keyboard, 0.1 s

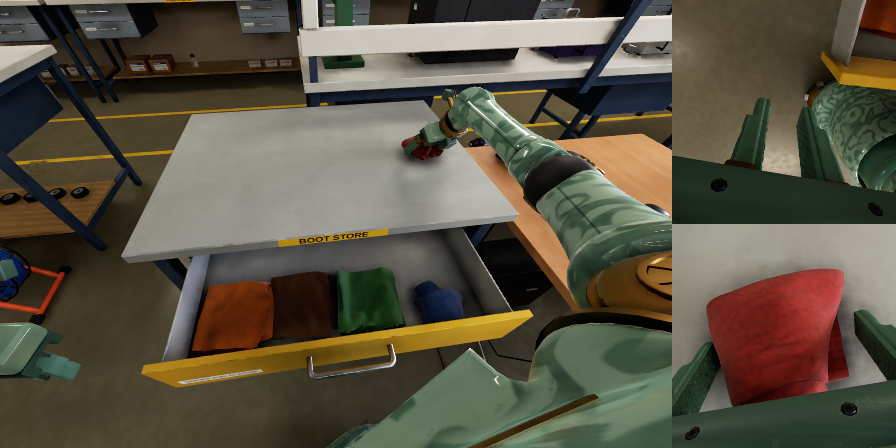R 273 436 701, -21 82 53, 94 1 35, 110. L -393 405 82, -1 100 1, 100 0 2, 24. Base. Head -31 49. Camera 1259, 0 75 66, 100 0 0

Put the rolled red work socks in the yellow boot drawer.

R> f1 w1
